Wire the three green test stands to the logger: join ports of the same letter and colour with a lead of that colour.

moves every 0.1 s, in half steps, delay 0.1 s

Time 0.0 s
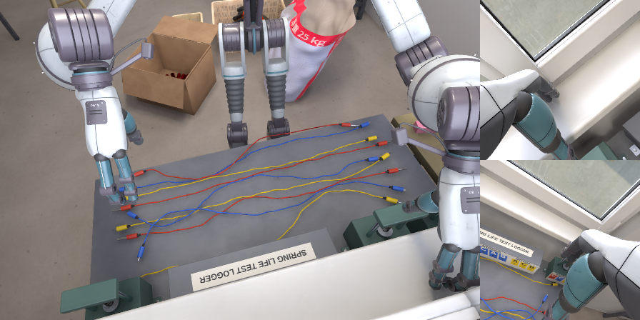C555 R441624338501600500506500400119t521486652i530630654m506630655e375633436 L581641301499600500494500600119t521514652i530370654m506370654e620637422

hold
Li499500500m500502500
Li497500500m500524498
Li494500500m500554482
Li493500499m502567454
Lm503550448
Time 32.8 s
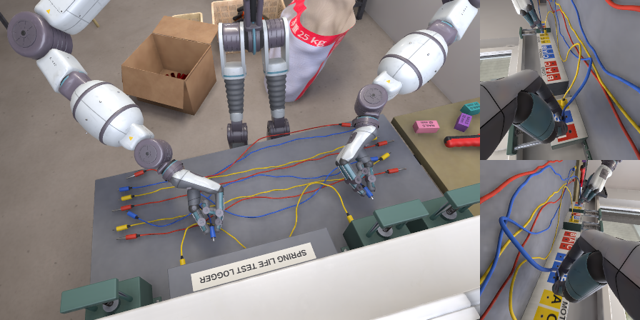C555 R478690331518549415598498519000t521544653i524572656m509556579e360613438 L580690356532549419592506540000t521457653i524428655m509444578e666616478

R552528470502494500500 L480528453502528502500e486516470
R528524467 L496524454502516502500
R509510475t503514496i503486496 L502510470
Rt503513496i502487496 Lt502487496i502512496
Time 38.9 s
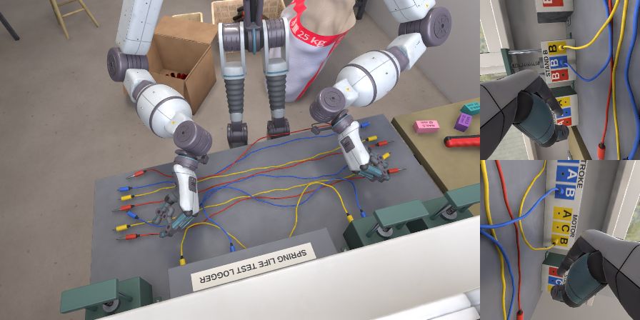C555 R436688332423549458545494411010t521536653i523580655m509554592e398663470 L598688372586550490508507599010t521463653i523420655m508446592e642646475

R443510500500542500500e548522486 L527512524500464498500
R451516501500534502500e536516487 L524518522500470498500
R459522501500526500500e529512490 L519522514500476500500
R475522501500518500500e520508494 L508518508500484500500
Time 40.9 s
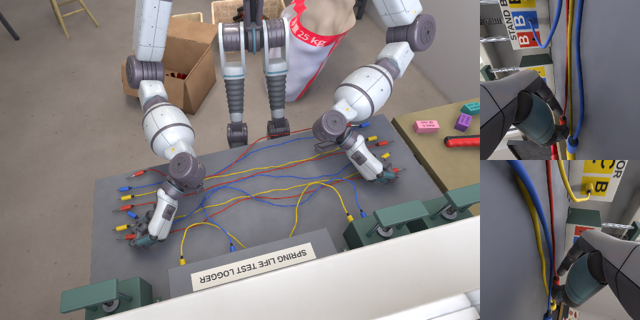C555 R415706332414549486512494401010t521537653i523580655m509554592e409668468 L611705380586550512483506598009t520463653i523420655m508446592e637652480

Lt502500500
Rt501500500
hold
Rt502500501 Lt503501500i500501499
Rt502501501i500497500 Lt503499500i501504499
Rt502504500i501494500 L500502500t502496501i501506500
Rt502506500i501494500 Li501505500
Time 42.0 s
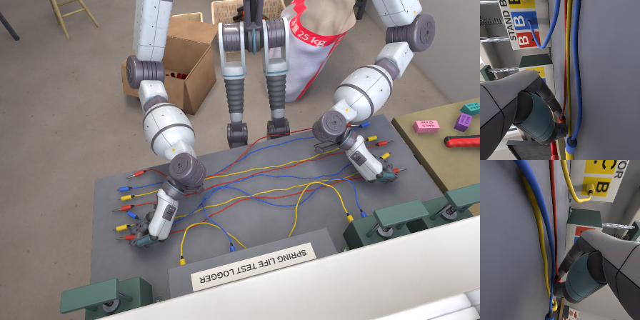C555 R415706332414549486512493401001t520543654i524574657m509554592e409668468 L611705380586550512483507598002t520457654i523425656m508446593e637652480

Rt502507498i502490497m500500499 Lt501498499i501507498
Rt502512496i502485495m500499496 Lt502493497i502512496m500500498
Rt502515495i503482494 L500504502502500500500t502487495i503517494m500501496
Rm500500496 Lt502485495i503519494
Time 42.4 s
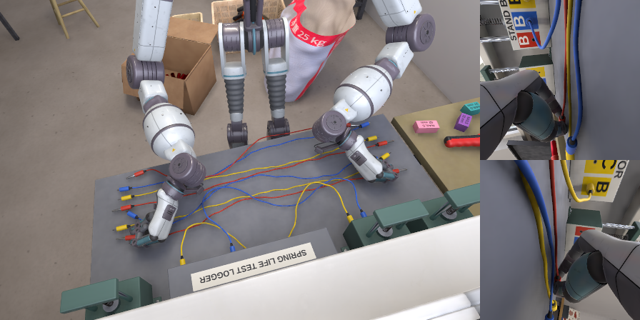C555 R415706332414549486512493401000t521544653i524573656m509554590e409668468 L611705380586550511483507598000t521456653i524427656m508446592e637652480

Ri503482494m500500496 Lm500500496
Rm500500496 Lm501500496
Rm500500496 Lm501500496
Lm500500496
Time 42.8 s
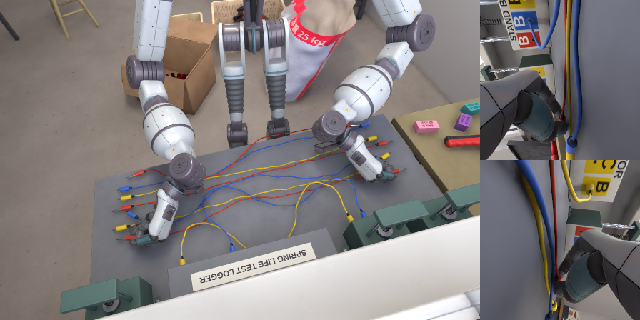C555 R415706332414549486512493401000t520545653i524573656m509554586e409668468 L611705380586549511483507598000t520455653i524427656m508446587e637652480

R500502500m500500496 L500502502
R502498500 L500500502m500500496
R504482501m500500497 L500488500
R508462502m500501498 L498474500m500500497
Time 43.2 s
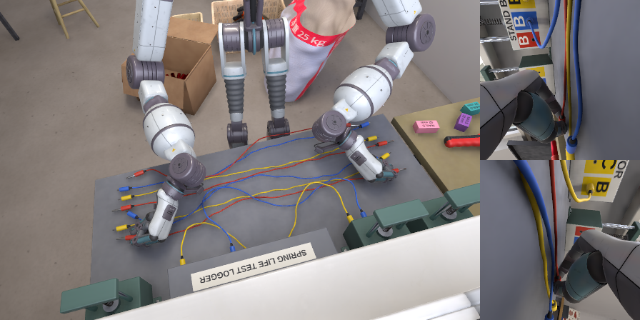C555 R415706332414549486512493401000t520544653i524572656m509554582e409668468 L611705380586550512483506598000t520456653i524428656m509446583e637652480

R525444506500496500500t502510497i502488496m500501498e491494496 L496462499500510500500t502488497i502515495m500499498
R548440513502490500500t502507499i501492498m500502498 L496460501500520500500t502492498i502511497m500499498
R578444519502478500500t502507498m500501499 L494460501500526500500t502493498i502509497m500498499
R601456524502468500500t502509498i502490497 L488462499500532500500
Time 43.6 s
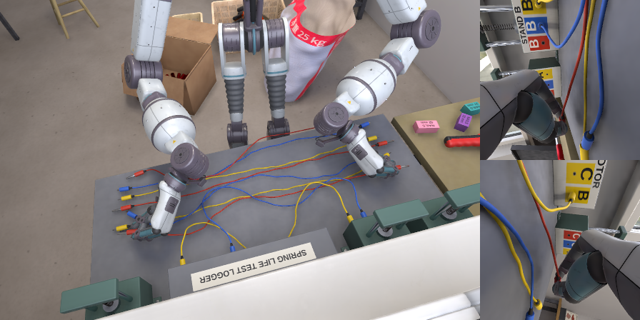C555 R423694333415550481518494402001t520543653i524572656m509556579e407667469 L610697380587550503493506600000t520457653i524428656m509445579e644646482

R612472529502460502500t502511497i502488496e479492520 L480468498500536500500i501509497e549450509
R617482528502454500500t502512497i502487496e469486518 L477472495500538500500t501490497i501510497
R611490526502450500500t502514496i502486496e464484513 L473480490500540500500t501489497i501511497
R605496525502450500500t502515495i502485495e459480508 L472488490502542500500t502487496i502513496
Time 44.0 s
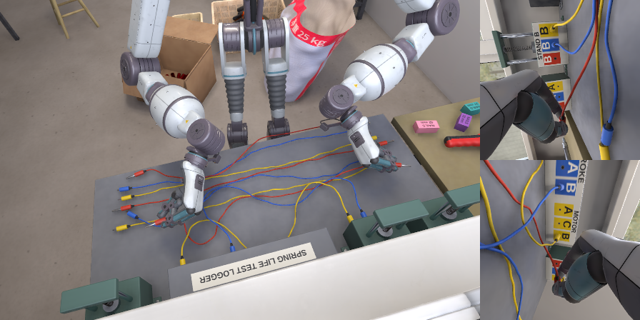C555 R447687338424549457547495412000t520543653i524571656m509556579e402665472 L605690378585549480520506598000t521457653i524428656m509444579e653636483

R599500524502450500500t503516495i503484494e457476501 L472492488502542500500t502486496i502514495
R596498521500448500500e455472490 L474492486500540502500t503485496i503516495
R592506520502448500500t503515495 L474500486500540502500t503484495i503516494
R590506520502448500500 L474502486500542502500
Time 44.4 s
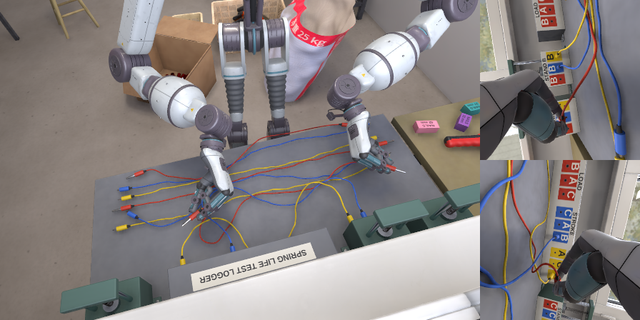C555 R470686342445548432576496435000t520543653i525571655m509556579e393660471 L598688374575549456548506588000t520456653i524428656m509444579e661626485

R591502516502448498500 L477502483500542502500t502485495m500500499
R591506516504450499500 L477506483502542500500
R593508514504450501500 L478506481502542500500
R598510511502448500500e473460425 L480508479500540502500
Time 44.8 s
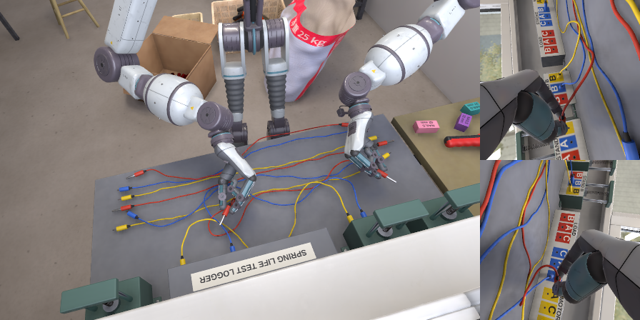C555 R491686346472549417594497467000t520543653i525571655m509556579e387654461 L592688370559549436572505569000t520456653i525429655m509444578e666617485

R602512510502448498500e481456410 L480512477500540502500
R607514507504450499500 L479514475502542502500
R612516504504452501500 L482514469502540502500
R611520498504458501500 L487516466500536502500
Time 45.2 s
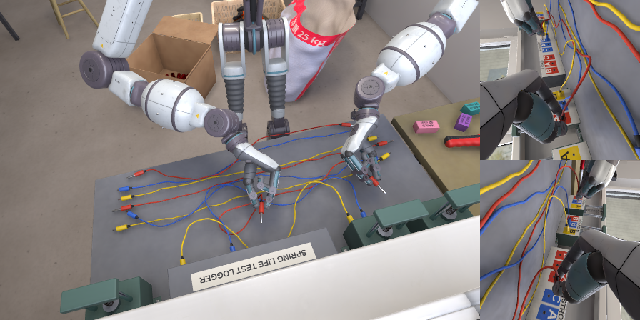C555 R515688348503549413600498502000t520543653i525571655m509556579e387647442 L586690364537549421589506545000t520456653i525429655m509444578e669612484

R600524491502468498500 L492518463500532502500
R584524481502478498500 L497520465502528500500
R557522472t504515496 L504516464502518500500t504485496
R532518464 L507512469
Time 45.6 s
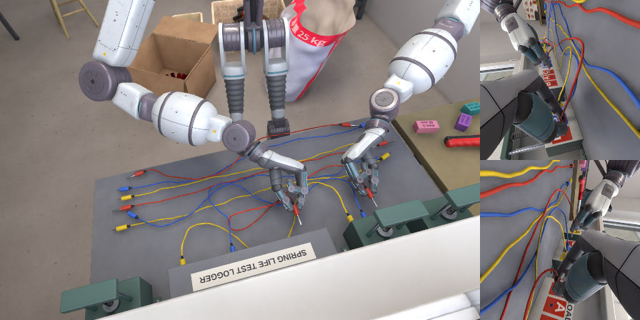C555 R536693346520549415597499523000t520543653i525571655m509556579e397645427 L584694357519549415597506525000t520456653i525429655m509444578e668613481

R513512476 L504506480t503487497i501513496
Rt504514496i501487496 Lt502491498i501509498
Rt504510497i501491497 Lt502492498i501507498m500500501
R500500502t504508498i500494498
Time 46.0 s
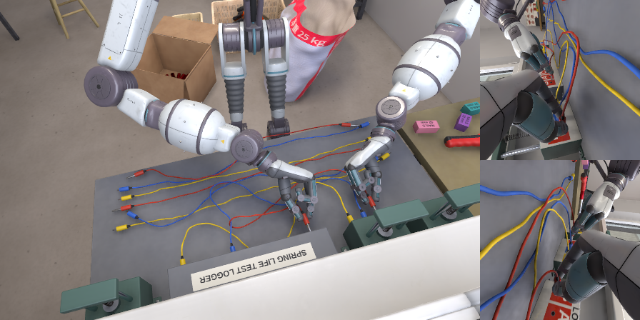C555 R539695342521550416597498523000t520543653i524571655m509556579e399645424 L585695353518550415597507524000t521457654i524428656m509444578e667615480

Rt504509498i501493498 Li501509497
Rt503509498m500500501
hold
hold
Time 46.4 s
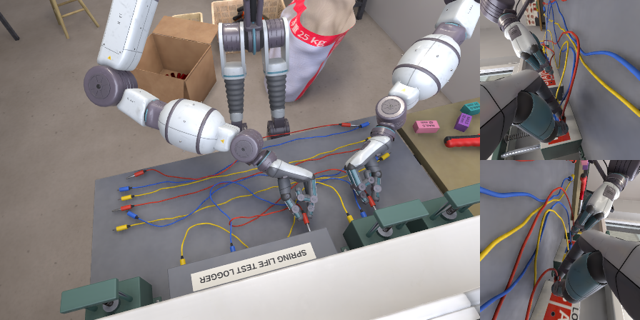C555 R539695342521550416597498523001t522543653i524572656m509556579e399645424 L585695353518550415597507524001t521457654i524428656m509444579e667615481

hold
R498498498496496499500 L500500498498500500500e498502498
R499496496494494499500 L501502496496500499500e496508501
R498498491496496499500 L500502492496498499500
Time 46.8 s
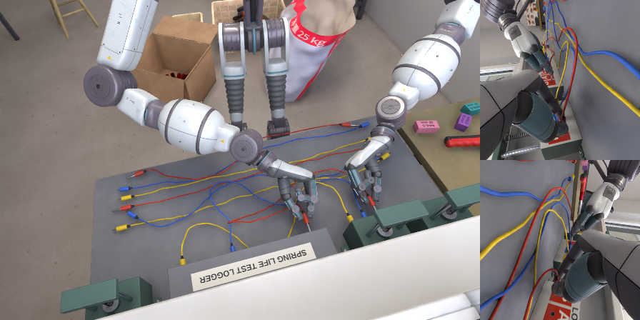C555 R539695342522549416597498524001t522543654i524572656m509556580e399644424 L585695353518549415597506524001t521457654i524428656m509444579e667615480

R501500488 L503500488
R503502486 L503500486
R503500488 L503500488
R502500490 L502500492
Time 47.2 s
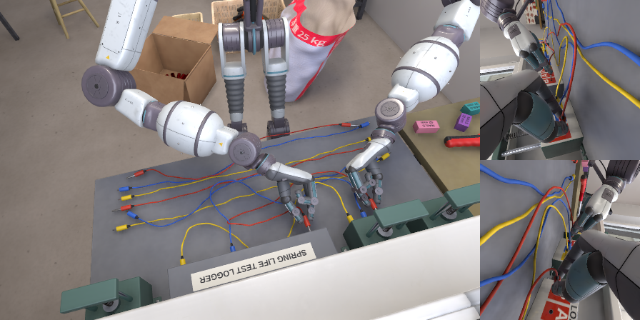C555 R539695340524547415597498526001t522543654i524572656m509556580e399643422 L585695351519548414597506525001t521457654i524428656m509444579e666616480

R502498492 L501500494
hold
Rt501508498 L500500498
hold
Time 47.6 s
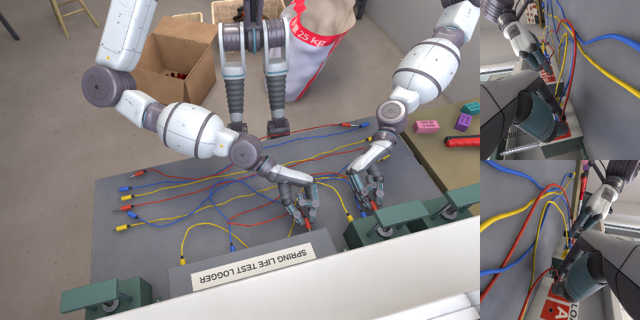C555 R540694338524547415597498526001t522543654i524572656m509556580e400643421 L586695349519548414597507525001t521457654i524428656m509444579e666616479

hold
hold
hold
L500500502
hold
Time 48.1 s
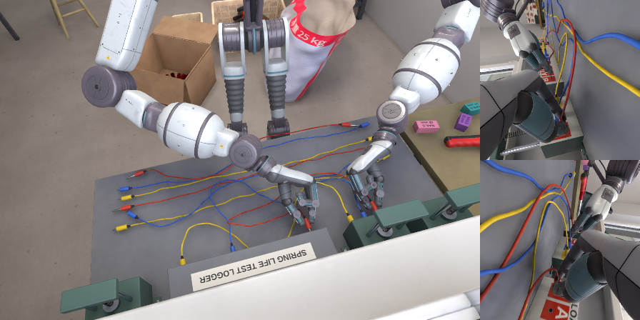C555 R540694338524547415597498526001t521543654i524572656m509556580e400643421 L586695349519548414597507525001t521457654i524428656m509444579e666616479

hold
hold
R500502498t502512496i502488496 L500500498t501488496i502512496m500501501
R501502494t502516495i503485495 L501500494t501484495i502515495
R502500492 L502500492
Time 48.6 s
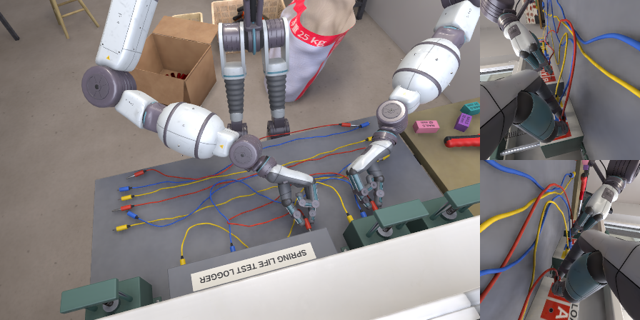C555 R540695338524547415597498526000t521543653i524572656m509556580e400643421 L586695349519548414597507525000t521457653i524428656m509444580e666616479

R502500492i502485495m500500499 L502500490t502484495i503516495m500500499
R502500492 L502500490
R502500490 L502498490
R502500490t503518494i503482494 L503498488t503482494i503519493
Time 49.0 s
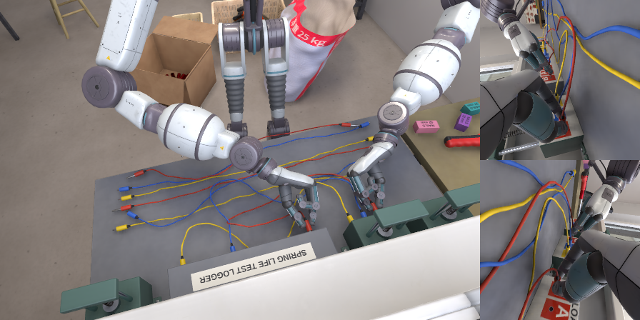C555 R540694336524547415597498526000t521544653i524572655m509556579e400642420 L586695347519548414597507525000t521456653i525428656m509445579e666617478

R502502492t503521492i503479492 L503500488t503479493i503522492
R502502492t504524491i504476490 L502500490t503476491i503524490
R502500492t504527490i505473489 L504500493t504473490i504527489
Rt505529488i506471487 Lt504470488i505530487
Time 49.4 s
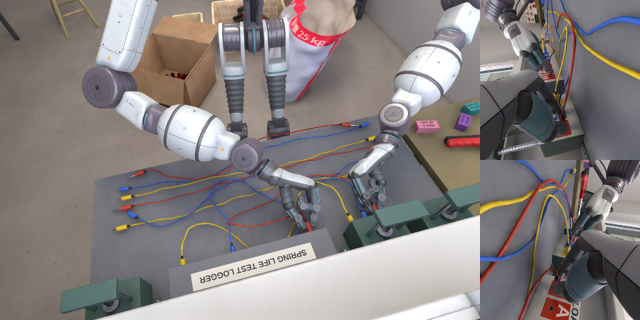C555 R541695335524547415596498526000t521544653i524571655m509556579e401642419 L586695346519548414597506525000t521456653i524429656m509445579e665617477

R500500492t505531488i506470487 L502500492t505469487i506531486
R501500488 L502500490
R501502486 L503500486
R501502484 L505500485
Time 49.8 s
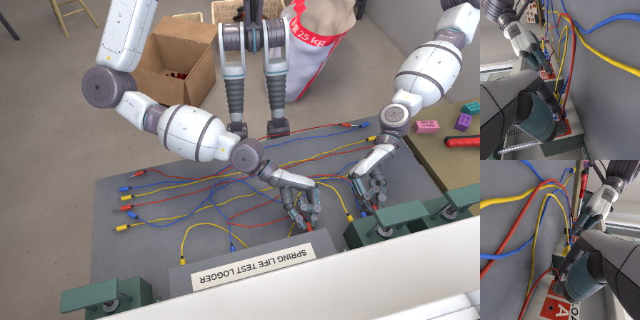C555 R541695335524548415596498526000t521544653i524571655m509556579e401642418 L587695346519548414597507525000t520455653i525428656m509445579e665617477

R502502482 L506502483
R504502480 L507502479
R504502480 L507502477
R502502480 L507502479
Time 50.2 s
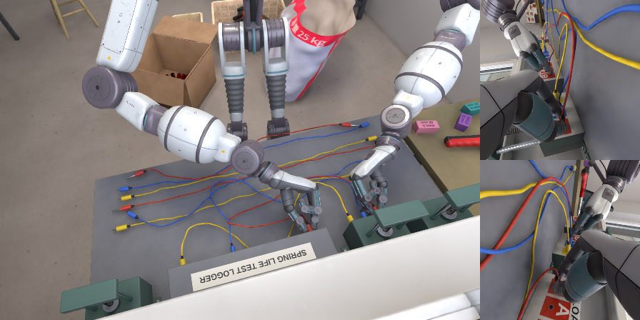C555 R541695333524548415596498526000t521544653i524571655m509556579e402641417 L587695344518548414597506524000t520455653i524429656m509445579e665618476

R502502480 L504502480
R502504480 L504502480
R502504480 L505502479
R503504478 L505502479
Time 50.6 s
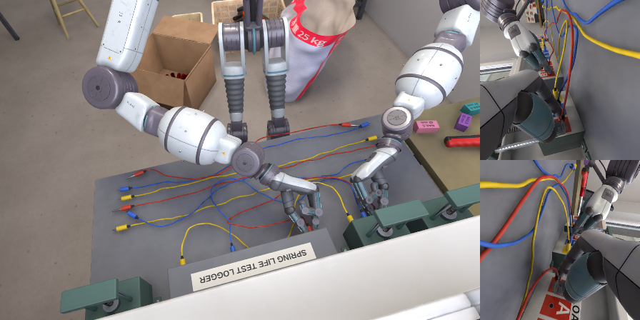C555 R541695332524548415596498526000t521544653i524571655m509556579e403641416 L587695343518548414597507524000t520455653i524429655m509445579e664618475

Lt505470488i506532485
Rt504530488i506469486
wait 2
R502502490t502516495i503484494 L502502490t502484495i502516494
R500500498t500501500i499500500 L500500498t500499500i500501500
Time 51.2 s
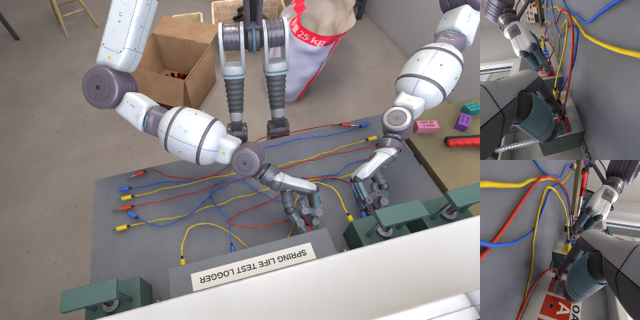C555 R541695332524548415596498526000t521544653i524571655m509556579e403641416 L587695343518548414597507525000t520456653i524429655m509445579e665618475

R500502498t500499500i500501500 L500500500t500501500i500499500
R498500500 L500498500
R488490508t500500499i500500499 L499492504t501500500
R472478514t501500500i500500499 L497484512t501500500i500500499
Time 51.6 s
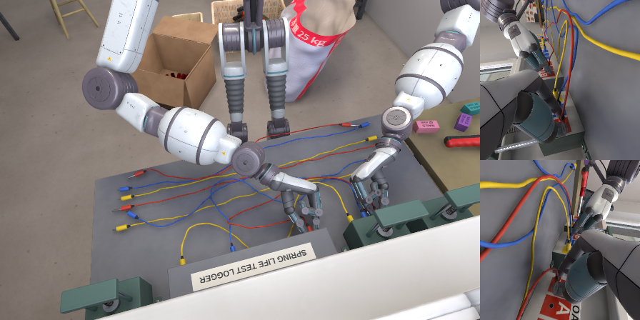C555 R541695332524548415596498526002t521542653i524573656m509556579e402641417 L587695343519548414597506525002t519458653i524427656m509445579e665618476

R449472519500506500500t500495500i499503499m500500501 L497478522500496500500t501504499i500496499m500500501
R427476523500516500500t500493500i499506499m500501504 L496476528500490500500t501507500i499492499m500502504
R413482524500528500500t500495500i499506500m500499508e455530586 L493480531500484500500t501505500i499493500m500501509e513476499
R408482519498538498500i499503500m500496508e469546604 L495482532500478500500m500501509
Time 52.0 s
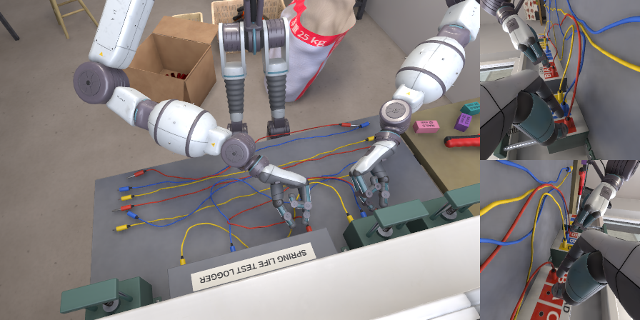C555 R529690337517548414598498519009t521538653i523578655m509556581e391642428 L586691348523548415595507529008t521462653i524422655m509446581e668612476

R411486515497546497500m500498508e491560615 L497486532500474500500m500500504
R413490512496552499500i500499500m499502504 L499488534500472500500i500501500m500500503
R420492509498554502500m499502504 L497490534498468500500m500500503
R425494508498554500500m500500503 L497490532498466500500
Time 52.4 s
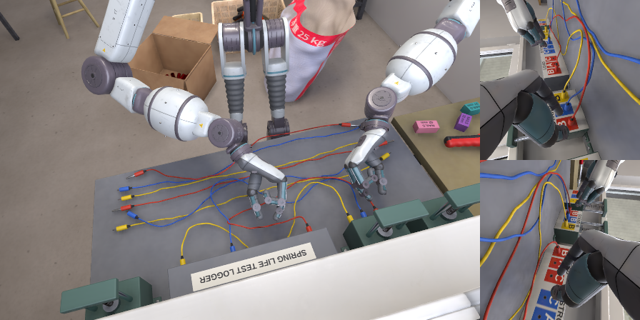C555 R511687339493548412599497490010t521536653i523580655m509554589e390651445 L587688355536549420589507545010t521464653i523420655m509446588e668612477

R429496505496552499500m500500502 L497494532500466500500m500500503
R430496503496552501500m500500502 L498494530500466498500m500499502
R432496503498554502500m500500501 L496496530500466500500
R434498502498554500500 L498496528500466500500e472544496
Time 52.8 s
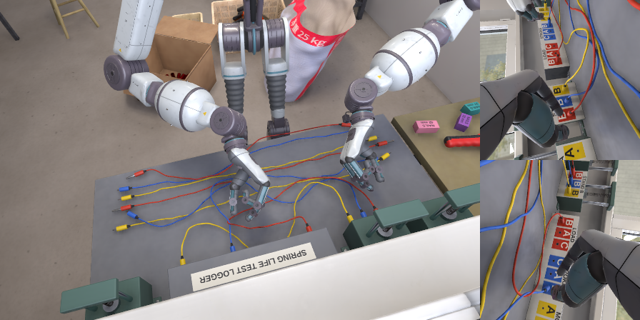C555 R491686340457548423586496450011t521536653i523580655m508555593e401664465 L587687363557549434574507567010t521464653i523421655m509446592e663621479

R436498500498554500500 L498498526500466500500
R435498498498554500500 L498498526498466498500
R435498498498554502500e567528513 L498498526498466498500
R435498498498552502500 L500498527500464500500
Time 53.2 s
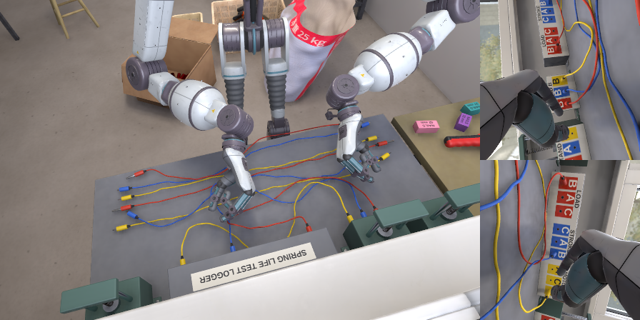C555 R477686341435548441565495424010t521536653i523580655m509554593e412669470 L588686369569549447558507581010t521464653i523421655m509446592e659628478

R433500498498552500500 L498500526500464500500
R431502497498554500500 L498502526500466498500
R429502497498554500500 L500502527500466498500
R425502496500552500500e551508474 L502504527500466500500e456544495
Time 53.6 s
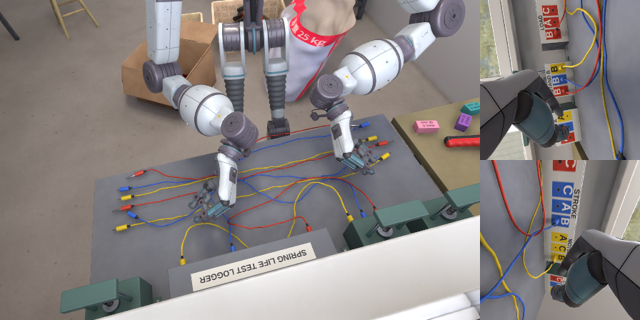C555 R459686342417548474527494404010t521536653i523580655m509554593e428674469 L588686377581549469533506594010t521464653i523421655m509446592e648641478

R421502495500552500500e542504466 L502506529498466500500e456540495
R417502494498552500500e526498455 L502504529498466498500
R413506495500552500500e517494452 L502508529500470498500
R407506494500550500500e515492452 L502508527500474500500e455540517
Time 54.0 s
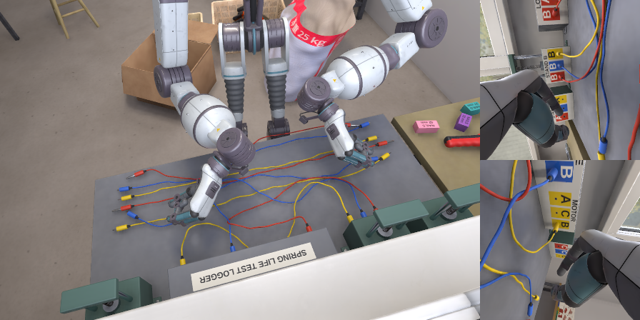C555 R442688343413549506490494401010t521536653i523580655m509554593e433674461 L589687384586549489509506599010t521464653i523421655m509446592e639649478

R407508494498546500500 L503510525500476500500e450544532
R413512497500540500500 L503514523500478498500e449544538
R427514498500530500500 L502516517500484498500e456534533
R445518498500520500500 L501518513500488498500e464526525
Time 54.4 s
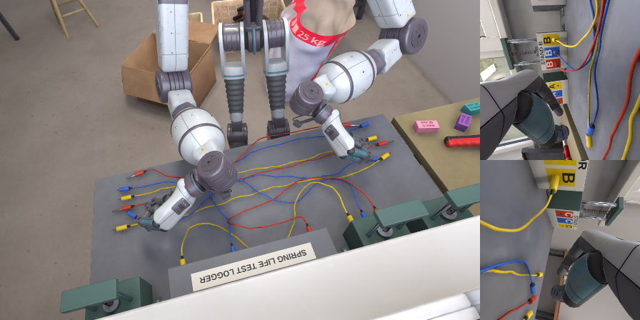C555 R423690343420549533459494409010t521536653i523580655m509554593e435672454 L590690390587550504492506600010t521464653i523421655m509446592e629657485

R472516498500510500500 L500514508500492500500e479516514
Le493506505
hold
R500500500500500500500
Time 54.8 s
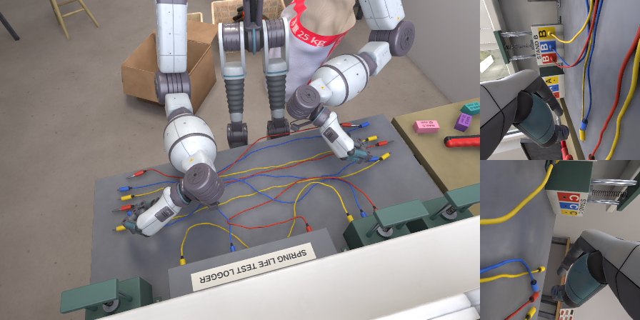C555 R417692343422549538453494412010t521536653i523580655m509554593e435672453 L590692392586550508488506599010t521464653i523421655m509446592e627660487

R500502502 L502502500
R496508507 L515516507498498500500e491506531
R495518515500502500500 L530534515e480514563
R493524521 L533540517e477514567
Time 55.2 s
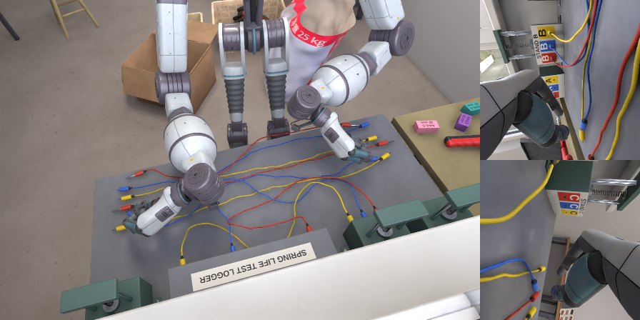C555 R417693344422550539453494412010t521536653i523580655m509554593e434672453 L591693392586550508487506599010t521464653i523421655m509446592e626660489

R493524521498502500500 L528536510e489504543
R488526516 L518530502
R483532511 L510526500500500500500
R486532507 L504520501
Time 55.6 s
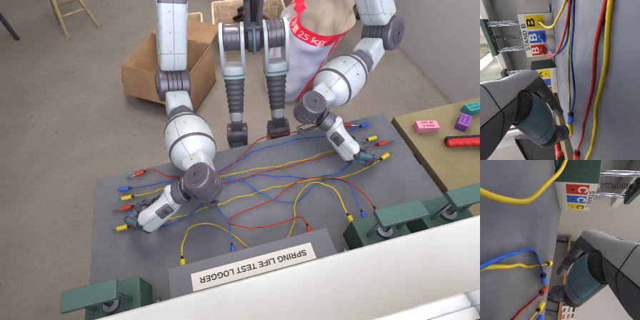C555 R415698348423550539452494413010t521536653i523580655m509554593e434673457 L597701394586549509486507599010t521464653i523421655m509446592e623661499

R490524506 L500512502
R495518503 L498506508
R498512502 L499502516
R505506507 L498500520
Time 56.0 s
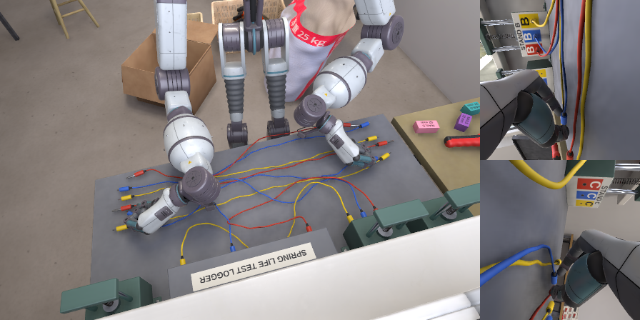C555 R413704349423550539451494413010t521536653i523580655m509554593e433674459 L598704395586550509486506599010t521464653i523421655m509446592e623662500

R507502514 L498500518
R505502507 L498502508
R499502496i500499500 L501504496
R497508493 L500508492
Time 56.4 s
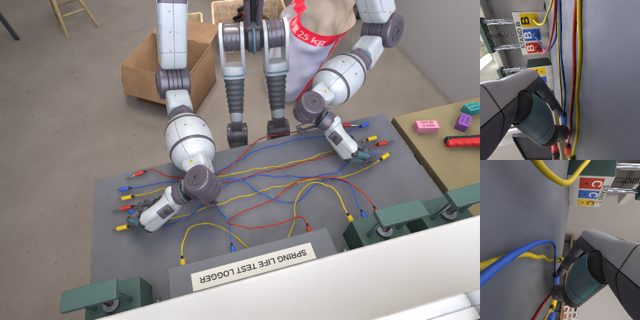C555 R414705351423550539452494413010t521536653i523580655m509554593e433674460 L597704398586550509486506599010t521464653i523421655m509446592e623661502

R497510495 L501510494
R498508498 L500508498
hold
Lt503499500
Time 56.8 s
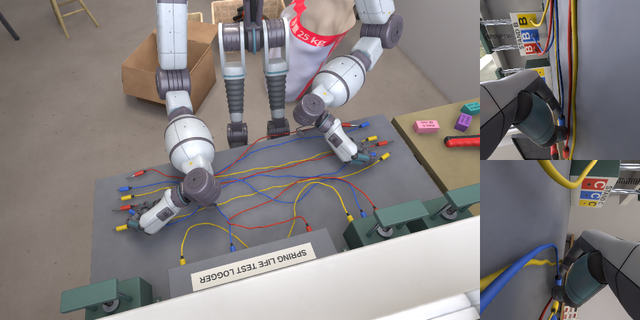C555 R413706350423550539451494413010t520536653i523579655m509554593e434674460 L597705397587549509486506599010t519464653i523421655m509446592e623662502

Rt503500501
hold
Rt503501500i500499500
Rt502504500i500495500 L502502500t502496500i500504500
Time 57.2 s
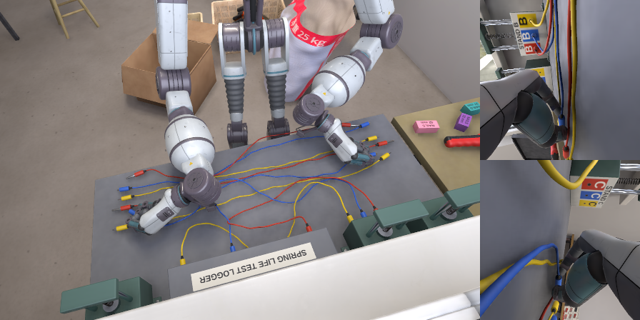C555 R413706350423550539451494413010t519537654i523579655m509554593e434674460 L597705397587549509486507599010t519463653i523421655m509446592e623662502

Rt502506500i501494500
Ri501494500 L500500498t502495500i501505500
Rt502506500i501493500 Lt502496500i501506500
Rt502506500i501493500 Lt502496500i501507499
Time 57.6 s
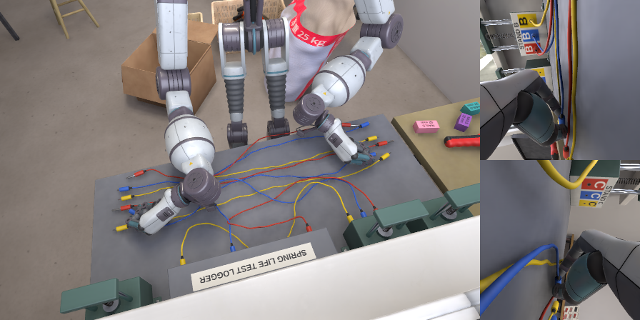C555 R413706350423550539451494413003t520541654i524575656m509554593e434674460 L597705397586549509486506599005t520460653i523423655m509446592e623662502

Rt501506499i501491499 Lt501496500i501507499
Rt501504499i501493498 Lt501496500i501508499
R500502502t502509497i502488496m500500497 Lt501498500i501505499
R500490500500498500500t502514495i503483493m500499496 L500490498t502493498i502510497m500500497
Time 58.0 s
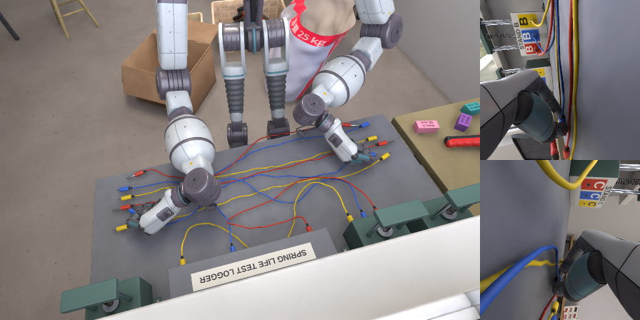C555 R413706350423550539452493413000t520543654i524573656m509554593e434674460 L597705397586549509486507599001t521457653i524426656m509446592e623662502

R503472497502496500500t502515495i503483494 L501476496t502488496i502514495m500501496
R504460493502486500500t502512496i502488496m500500496 L495460487t502489496i502511496e506496483
R504460491500472500500t502508498i501492498m500500496 L487452477500502500500t501493498i501505498m500500496e502500472
R504464493500460500500t502507498i501493498m500500496 L469450465500510498500t501494498m500500496
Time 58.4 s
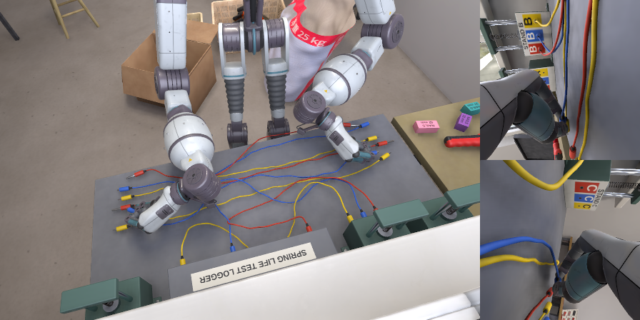C555 R414701349421549536456494410000t520543653i524571655m509554589e432674461 L597701396586550509486506599000t521457653i524429655m509446589e623661500

R504468491502454500500t502508498i501491497m500500496 L450454456502518498500m500500496
R503466486502450500500t502510497i502489496m500500496e414480545 L434458447500526500500m500500496
R501472484502446500500t502511497i502488496m500500496 L422470444500532500500m500500496
R500478482502446500500t502513496i502487496m500500496 L416480445502538500500t501492498i501507498m500500496e495502456
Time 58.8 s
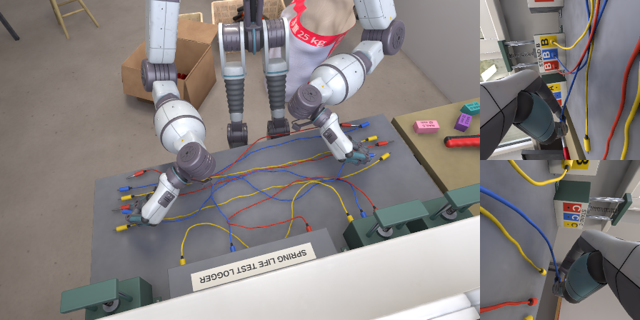C555 R414693345413549509487494401000t520543653i524572655m509554583e417671470 L587690386587549498499506600000t521457653i525428655m509446584e622663492

R500482482502446500500t502515496i502486496m500501497 L415486449502542500500t501491498i501508498m500499497e503496458
R500486482502446500500t502515495i502485495 L418492451500544500500t501490497i501510497m500499498e508492465
R498488481500446498500m500502499 L422496456500544500500t502488496i502511496m500499498e509492467
R495490478500446498500m500501499 L423500459502544500500t502487496i502513496m500499499e513488468
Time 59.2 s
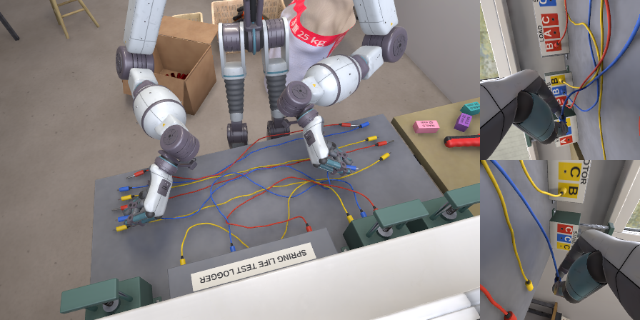C555 R415689339416548475526496404000t520544653i524572656m509555579e396663477 L569687373583549473528505596000t521457653i524428655m509445580e621663483

R493492476502446498500 L425500459502544500500m500499499e516486467
R491494476502446500500 L427500459502544500500e518484463
R491500476502446500500 L428506462502544500500e518482463
R489500473502444498500 L429504460502544502500e517480459
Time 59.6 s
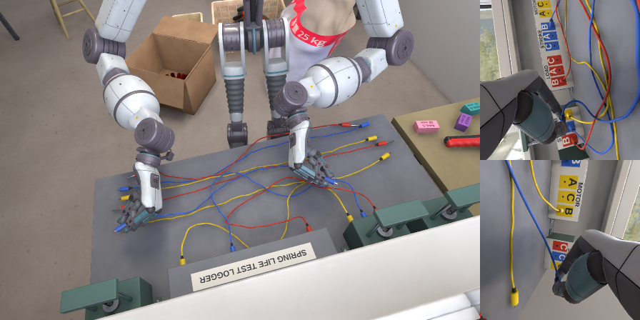C555 R415687332434548442565497424000t520543653i524571655m509556579e370642478 L550686362570548447559503580000t520457653i525428655m509444579e624660473

R488500473502444498500 L427504459502544502500e516480454
R488504473502446498500 L423510459502544500500e511480449
R486506470502446498500 L422510456502544500500e508478442
R484506470502448498500 L422510454503540503500e503478439
